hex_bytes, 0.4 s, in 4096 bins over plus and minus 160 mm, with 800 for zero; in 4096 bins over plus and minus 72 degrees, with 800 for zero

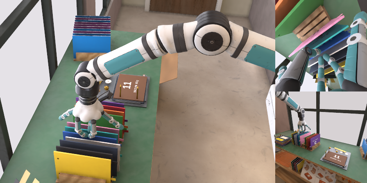R -123 908 924, 0 100 0, -15 0 -99, 12, tips 0 -14 147, 111 -36 131, 8 11 147, -8 11 147, -113 -37 129. Base. Camera 1076, 4 61 79, 100 -6 0

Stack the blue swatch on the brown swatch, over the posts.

80B7FF8D1800800800ECE800800800800800800800800800800800800800800800800800800
